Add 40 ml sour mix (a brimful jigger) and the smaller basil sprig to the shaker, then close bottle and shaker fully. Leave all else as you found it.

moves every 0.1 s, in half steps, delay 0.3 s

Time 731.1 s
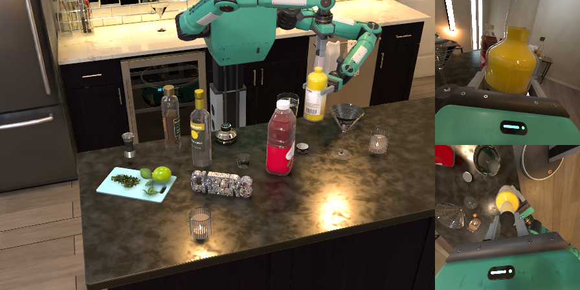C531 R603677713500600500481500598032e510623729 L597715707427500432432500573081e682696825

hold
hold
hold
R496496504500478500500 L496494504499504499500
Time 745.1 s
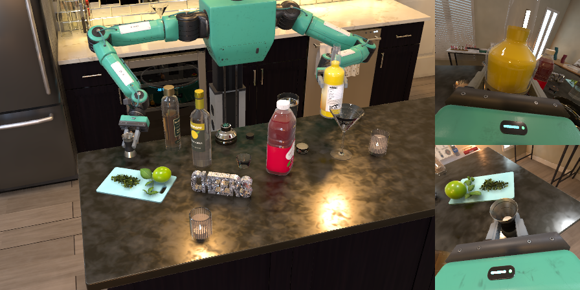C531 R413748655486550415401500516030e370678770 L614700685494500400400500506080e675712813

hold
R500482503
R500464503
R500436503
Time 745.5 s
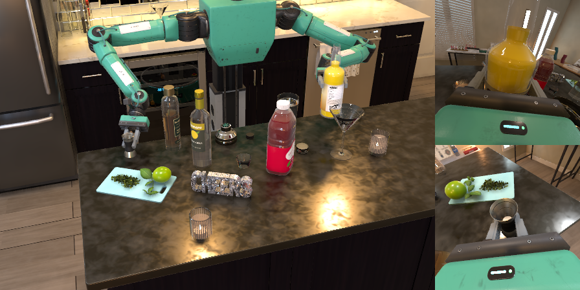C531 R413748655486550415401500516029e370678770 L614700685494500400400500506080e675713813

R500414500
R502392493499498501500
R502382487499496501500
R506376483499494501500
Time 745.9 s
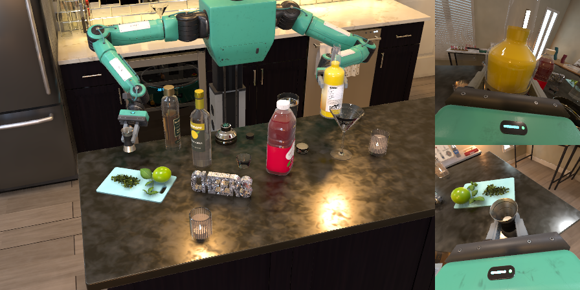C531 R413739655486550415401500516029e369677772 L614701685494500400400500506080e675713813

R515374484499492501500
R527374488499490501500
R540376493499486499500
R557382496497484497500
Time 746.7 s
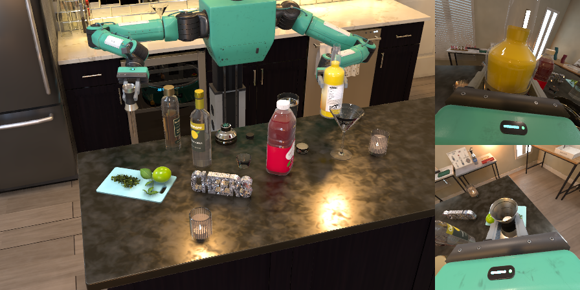C531 R423690650498549413400500503029e369675774 L614700685494500400400500506080e675713813

R620442517497480500500e528470436
R625456523497480500500e533470433 L500496506
R629470524500480500500e536470430
R628486528500482500500e539468433
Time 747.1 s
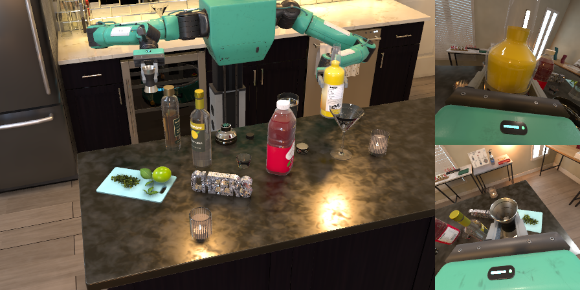C531 R447672652512547413401501487029e373671761 L614701685494500400400500506080e674712813

R626496533500482500500
R625504537499482501500
R625510540501480501500
R623518544501480501500
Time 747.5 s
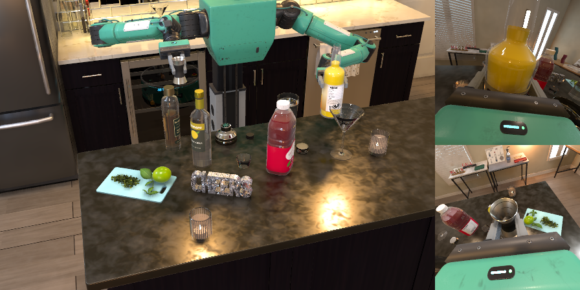C531 R474669657524547415404501474029e381664747 L614701685494500400400500506080e674713814

R619524548501482501500e560480436
R616528551500482503500e564478437
R614530552501480501500
R614534555500478500500
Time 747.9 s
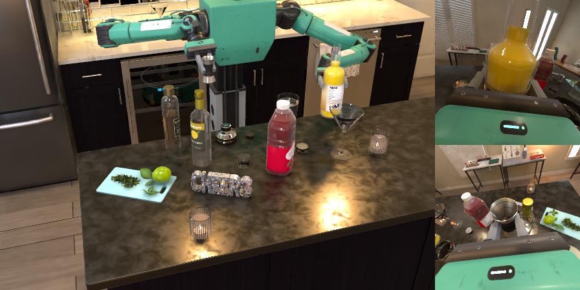C531 R500673665534549419408500461029e392660734 L614701685494500400400500506080e674712814

R613536556501480499500 L498494504499500499500
R613536556501480499500 L494492505499500493500
R611538555500480500500 L491490505499502484500
R611540555500480500500e591504448 L490488504498502472500
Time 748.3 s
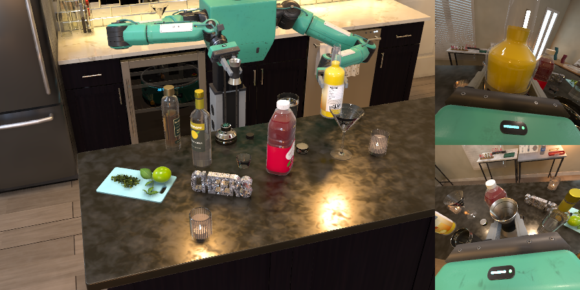C531 R525681675545549425415499448029e407658721 L614701686494500400400501506080e674712814

R610538553501480499500 L491488503496502460500
R610536550500480497500 L491490503497502453500
R609536546499482499500 L494492503496502452500
R596538539499484499500 L494492503496502452500
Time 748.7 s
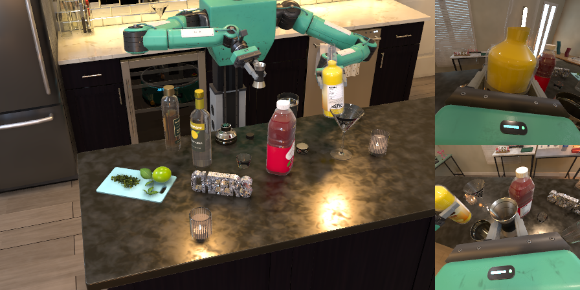C531 R546688685553550432422499438029e421659713 L613700686493500400401516507080e675710813

R577538529499488499500 L496494501497500450500
R542534518 L496492501497500450500
R510526510499498499500 L494492503496500452500
R494512505 L494492505496498452500
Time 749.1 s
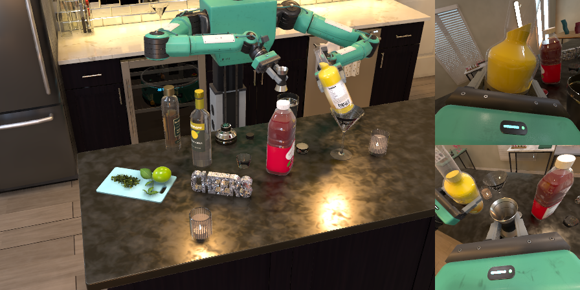C531 R568697693562550439430500429029e442662705 L612700685492500400413549507081e677705812

R493502504 L494492505495498453500
L497492506496498463500
L498494504498500477500
L498492504499500487500
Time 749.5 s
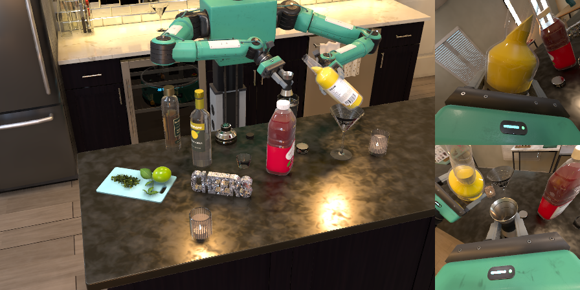C531 R572702694563549440431500428029e447667703 L612700685493500400438579504081e678699810

L497494503
hold
hold
L496492504499500496500
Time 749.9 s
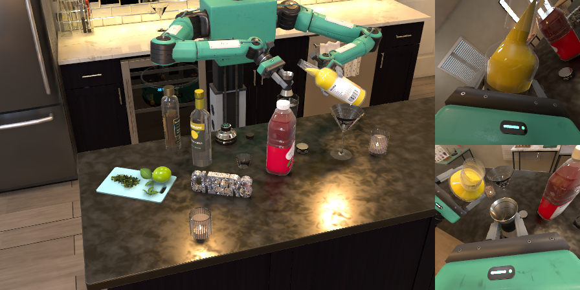C531 R572702694563549440431499428029e448667703 L613700686494500400447584503081e678698810

hold
L497492503
hold
R494498503
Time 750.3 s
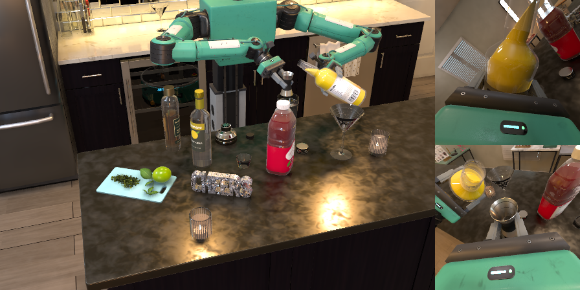C531 R572702694563549440431499428029e447667703 L612700686494500400447585503081e678698810

R491498503
hold
R494496503
hold
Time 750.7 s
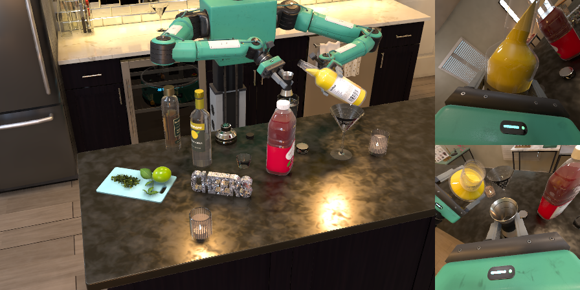C531 R572702694563549440431499428029e447667703 L613700686494500400447585503081e678698810

hold
L494490503499500493500
L491488503499500490500
L486484502499500484500
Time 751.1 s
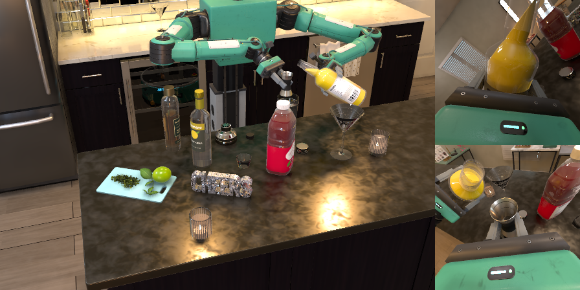C531 R571702694563549440431499428029e447667703 L612700686494500400447585503081e678698810

L483484502498500480500
L481480504498500477500
L484482504498500477500
L487480504498500480500
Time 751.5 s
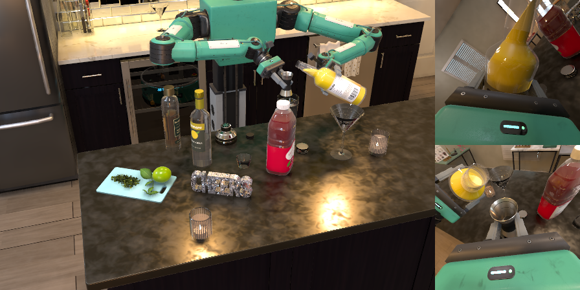C531 R571702694563549440431499428029e447667703 L611698685494500400455589503081e678696808

L491482503498500483500
L496480504499500484500
L498482504499500487500e500476492
L498484504499500490500e500474492
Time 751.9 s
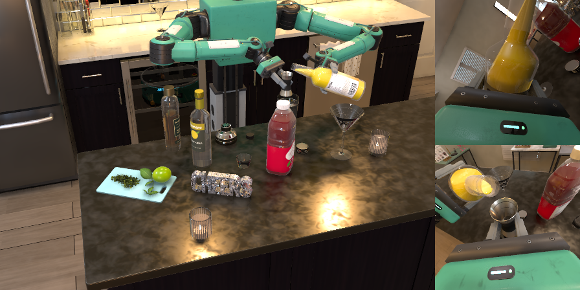C531 R571702694563549440431499428029e447667703 L609696685494499400466594501081e678694807

L499484501e500476492
L497488503500500494500
L497490503500500494500
hold
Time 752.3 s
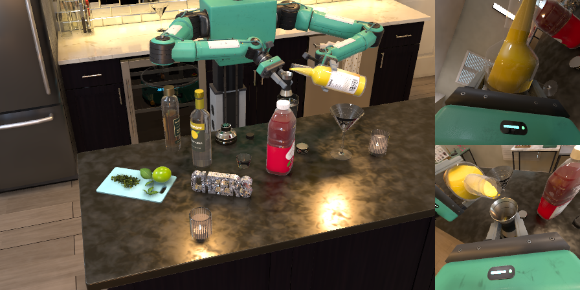C531 R571702694563549440431499428029e447667703 L609694686494500400472596501081e679689806

L497490503499500496500
hold
L497490503499500496500
hold
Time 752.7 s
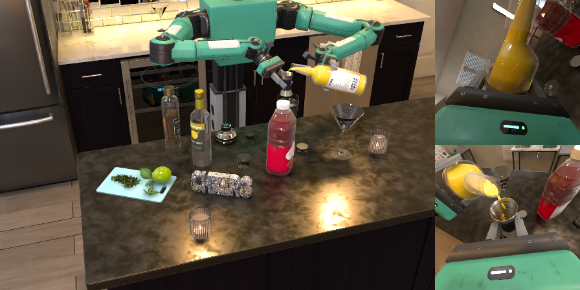C531 R571702694563549440431499428029e447667703 L609694685494500400473596502081e679688806

L496490504499500496500
L496492504
hold
hold
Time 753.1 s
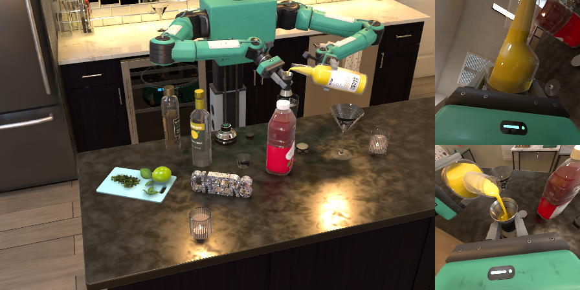C531 R571702694563549440431499428029e447667703 L610693685494500400474597501081e679688806

hold
hold
hold
hold
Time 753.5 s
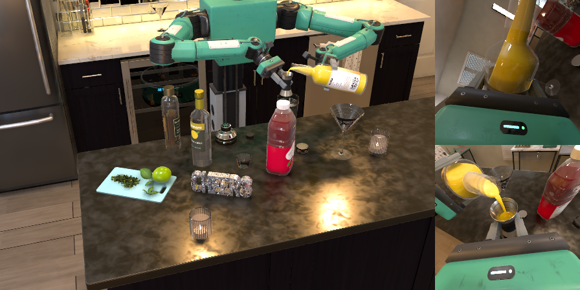C531 R571702694563549440431499428029e447667703 L610693685494500400474597501081e679688806

hold
hold
hold
hold
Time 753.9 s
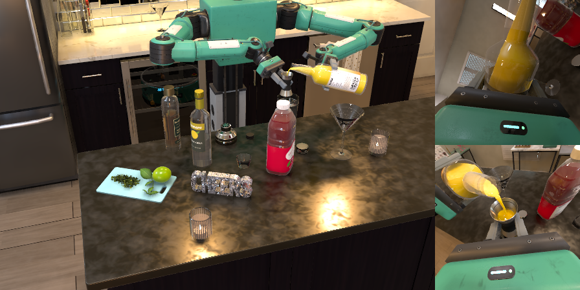C531 R571702694563549440431499428029e447667703 L610693685494500400474597501081e679688806

hold
hold
L496492504499500496500
hold
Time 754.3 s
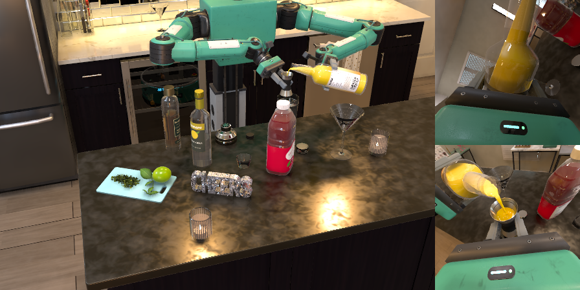C531 R571702694563549440431499428029e447667703 L610693685494500400474597501081e679688806

hold
L497492503
hold
hold
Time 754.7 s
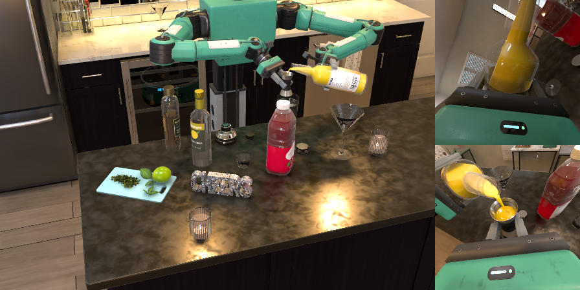C531 R571702694563549440431499428029e447667703 L609693686494499400475597501081e679688806

hold
hold
hold
hold
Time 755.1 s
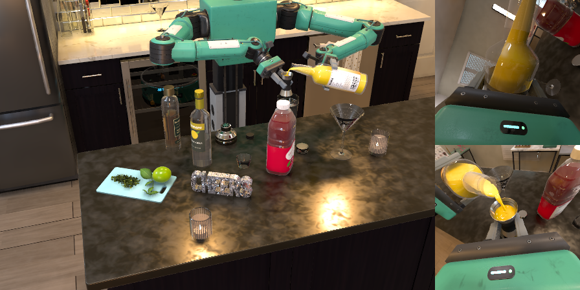C531 R571702694563549440431499428029e447667703 L610693686494499400475597501081e679688806

hold
hold
hold
hold
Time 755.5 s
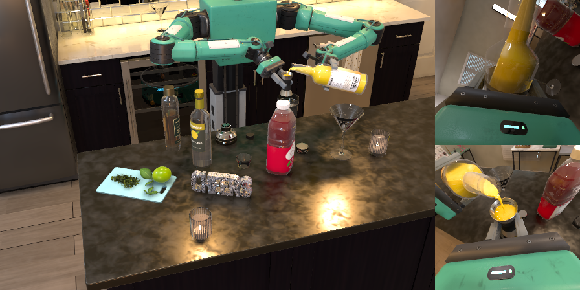C531 R571702694563549440431499428029e447667703 L610693686494499400475597501081e679688806

hold
hold
hold
hold
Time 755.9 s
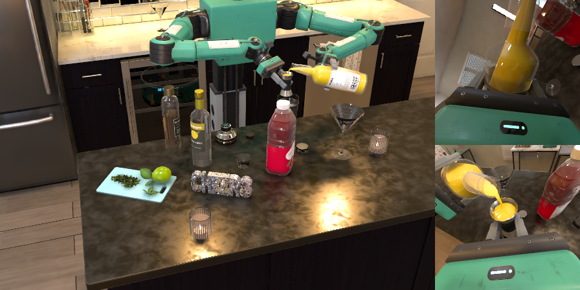C531 R571702694563549440431499428029e447667703 L610693686494499400475597501081e679688806

hold
hold
hold
hold
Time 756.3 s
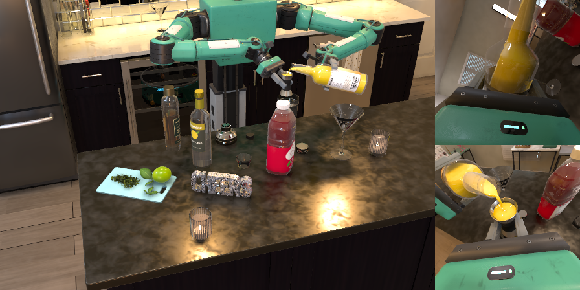C531 R571702694563549440431499428029e447667703 L610693686494499400475597501081e679688806

hold
hold
hold
hold
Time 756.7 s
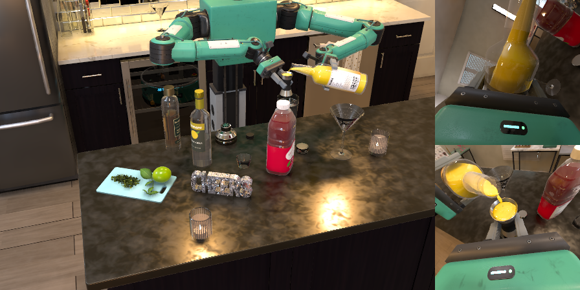C531 R571702694563549440431499428029e447667703 L610693686494499400475597501081e679688806

hold
hold
hold
hold
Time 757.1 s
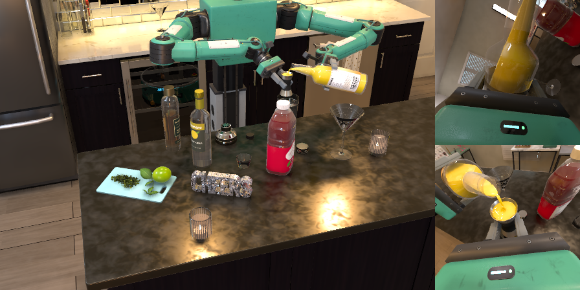C531 R571702694563549440431499428030e447667703 L610693686494499400475597501081e679688806

hold
hold
hold
hold
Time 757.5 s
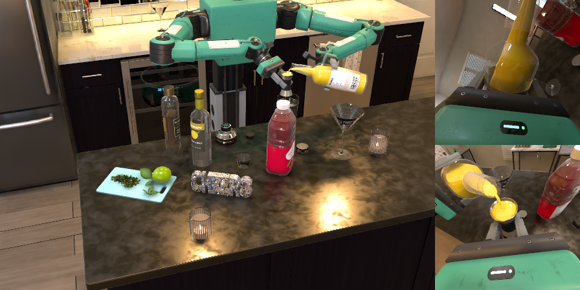C531 R571702694563549440431499428030e447667703 L610693686494499400475597501081e679688806

L494494503
L490510504501500510500
L487524504502500523500
L490518504501500518500
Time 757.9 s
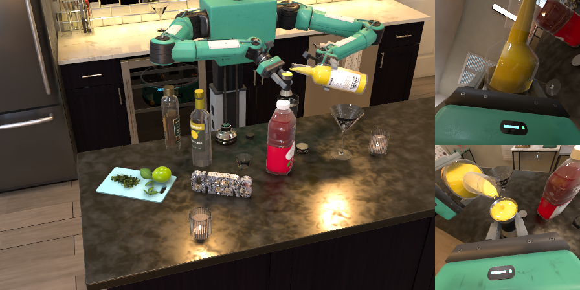C531 R571702694563549440431499428030e447667703 L610693686494499400475597501081e679688806

L494502503
hold
hold
hold
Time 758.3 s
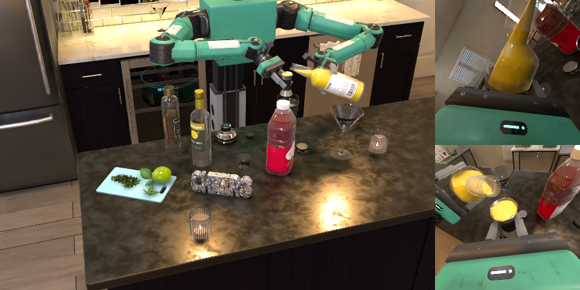C531 R571702694563549440431499428030e447667703 L608697685494500400462593502081e678692806

hold
hold
hold
hold
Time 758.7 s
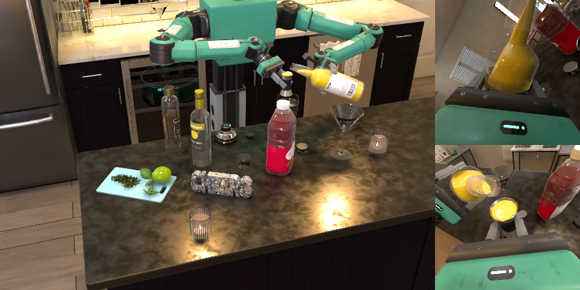C531 R571702694563549440431499428030e447667703 L608697686494500400463593502081e678692806

hold
hold
hold
hold
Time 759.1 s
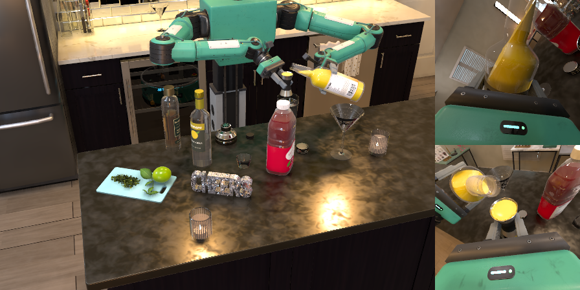C531 R571702694563549440431499428030e447667703 L608697686494500400463593502081e678692806

hold
hold
hold
hold
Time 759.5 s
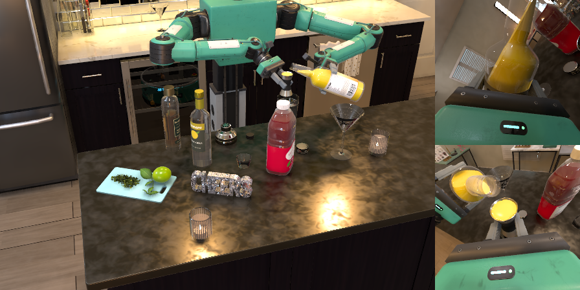C531 R571702694563549440431499428030e447667703 L608697686494500400463593502081e678692806

L503498503500500506500
L513502505501500516500
L524506508502502528500
L529508511504504540500
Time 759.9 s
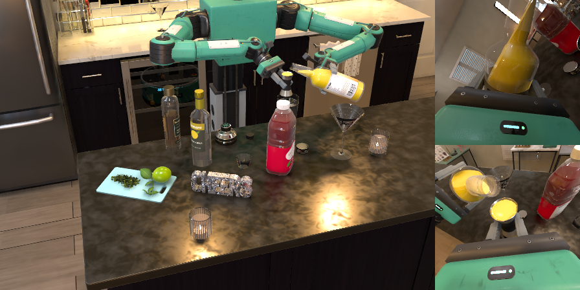C531 R571702694563549440431499428030e447667703 L609698685494500400460592502081e678693806

R496496507504500502500 L525506518506506544500
R494496508511500506500 L518500525506508544500
R493496510518500511500 L510496529507510543500
R491496514525500515500 L509496530509510541500
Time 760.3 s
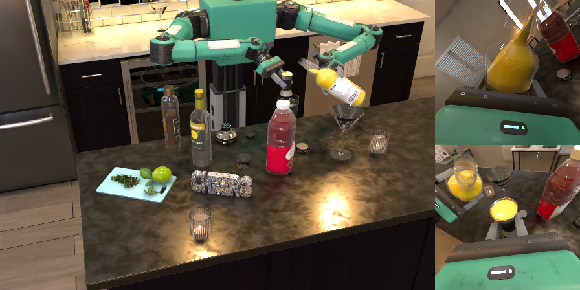C531 R571702694563549440431500428030e447667703 L614700687492501400440579506081e679695811

R491496517531500518500 L510494531509510541500
R491496520532500517500 L509494530507510543500
R491496520533500515500 L509494530507512543500
R492496521535500511500 L510496531507512543500
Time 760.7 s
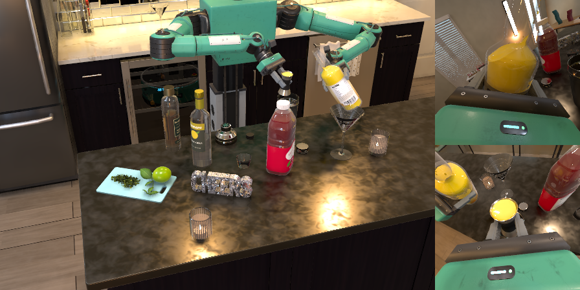C531 R570702696557565450431505428030e448660704 L617701693483503402416551516081e682696823

R495496521538500506500 L510496534510516540500
R498498521540502501500 L510496537509522536500
R499498523538506497500 L513494540508528529500
R502498523540506493500e497520497 L513496543506534521500
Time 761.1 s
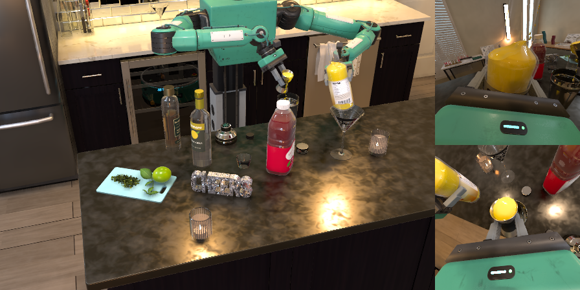C531 R570702700551580469430518431030e449658704 L620701699472502404406520528080e682697833

R505498523540506490500e494526497 L513496546504540513500
R505498520540508487500 L510496546503542506500
R506498519540510482500 L511496544500542500500e498504513
R509496516540512476500 L509494541499540499500e498506504
